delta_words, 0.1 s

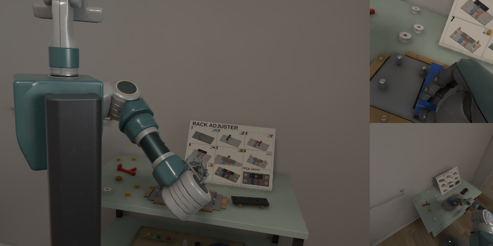R 6 573 1168, -34 93 15, 22 -8 97, 8, tips 15 30 124, 24 53 125, 6 53 125, -10 43 56, -22 42 51. Base. Camera 1478, 2 23 97, 100 -7 0

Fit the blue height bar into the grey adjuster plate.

R left 1 down 4 tipaway 0 close 8t500510497i498494497m500496498r500500500l501499500 B500500500
